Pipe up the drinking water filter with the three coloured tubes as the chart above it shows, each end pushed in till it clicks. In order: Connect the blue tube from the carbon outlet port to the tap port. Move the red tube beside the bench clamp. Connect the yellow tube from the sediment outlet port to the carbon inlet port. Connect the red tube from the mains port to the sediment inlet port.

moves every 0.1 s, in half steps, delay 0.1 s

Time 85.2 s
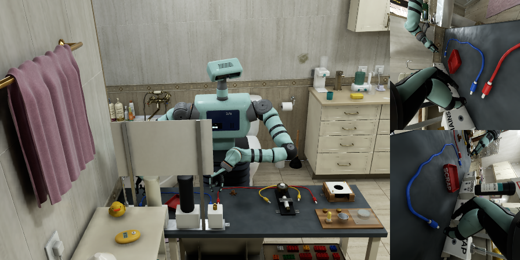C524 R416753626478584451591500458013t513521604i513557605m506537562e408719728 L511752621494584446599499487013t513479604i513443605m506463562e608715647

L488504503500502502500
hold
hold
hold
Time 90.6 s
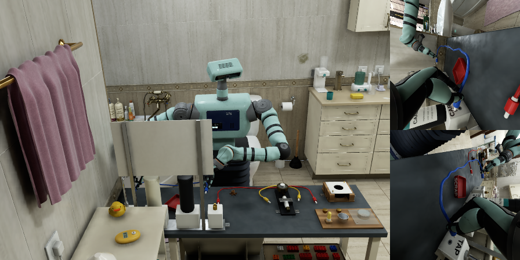C524 R409745629476585452597524493000t512531605i513546606m505537556e401705719 L500745623487584447597500475000t513469605i513454606m506463556e599709642

R490514477507464527500 L429520482500512500500t501491497i502510497
R497520474506472523500 L424526478500510502500t501489497i502511496m500499499
R503528468502482514500 L428530474498506502500t501488496i502512495m500499498
R506532464499490508500m500500501 L441536470498504502500t501486496i502513495
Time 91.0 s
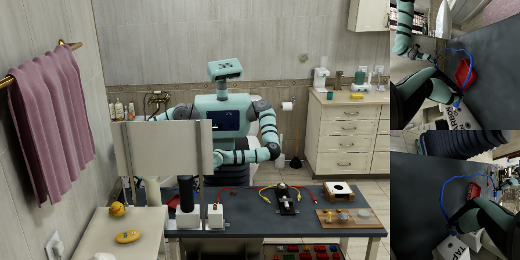C524 R406750623473583451589541519000t512532605i513546606m505537556e403707709 L483750618483584449594500467000t513469605i514454606m506463555e583709642

R505534468 L461538470t501486495i502515494m500500498
R503530472500500502500 L481534474t502485495i503517494
R502522480500500502500 L494526481t502485495i503517494
R503514488 L501516488
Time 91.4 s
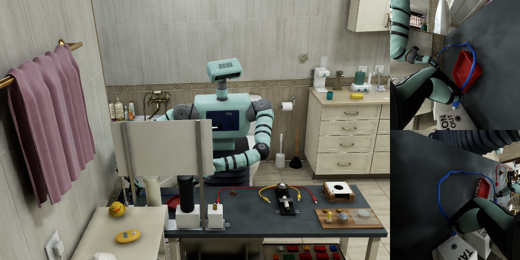C524 R406758616473582450588543522000t512532605i513546606m505537556e406712702 L475759611482584449594500466000t512469605i513454606m506462553e574710644

L505506494t501486495i502514495
Rm500500499 L504500500t501489497i502511497
Rt501508497i502489496 Lt501490497i502509497m500500501
hold
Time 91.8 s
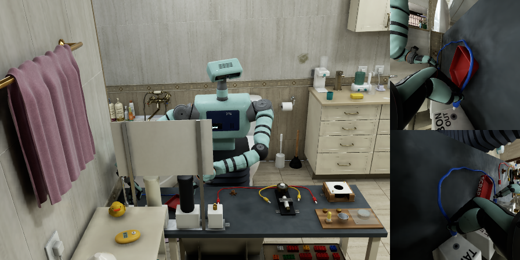C524 R407759615472582450587543522000t512532605i513546606m505537556e407712701 L476761610481584449594500466000t512470606i514455606m506463553e574711645

Li501509497m500500502
R502496500
R499492494 L507496495
R493486489 L509494487
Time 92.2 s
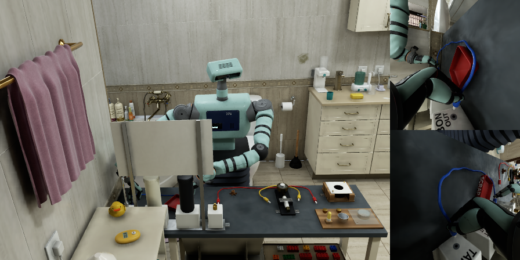C524 R406759614472582450587543522000t512531605i514546606m505537556e407712700 L476761610481584449594500466000t513470606i514455606m506463555e574711645

R492484485t501509498 L508494485
R496488483 L506496485
R499494486 L503496488
R501498490 L499496490
